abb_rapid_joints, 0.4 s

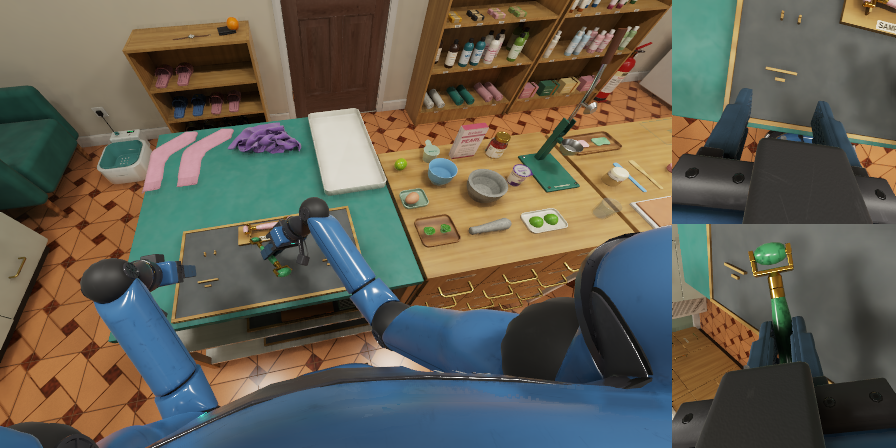R joints -22 16 87 37 -86 4, 506 99 120, 2 65 -76, 37 -71 -60, 17. L joints 21 -2 131 11 -105 -16, 452 317 198, 44 -3 -90, -1 -100 3, 60. Torso joints 726. Base. Camera 99 -14 839, 54 -12 -83, -21 -98 0
T_ROB_R: MoveAbsJ [-21.9,16.2,87.2,36.8,-85.5,3.8], vmax, fine, tool0;
T_ROB_R: g_MoveTo 17.4;
T_ROB_L: MoveAbsJ [21.4,-2.0,131.3,11.1,-105.1,-16.1], vmax, fine, tool0;
T_ROB_L: g_MoveTo 60.2;
Set_torso [725.9];
Set_base [0.0,0.0,0.0];

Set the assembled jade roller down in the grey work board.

T_ROB_R: MoveAbsJ [-27.0,19.9,83.5,25.7,-89.4,-34.1], vmax, fine, tool0;
T_ROB_R: g_MoveTo 0.0;
T_ROB_L: MoveAbsJ [22.8,-1.8,130.4,10.5,-105.0,-18.6], vmax, fine, tool0;
Set_base [0.1,-0.1,0.0];
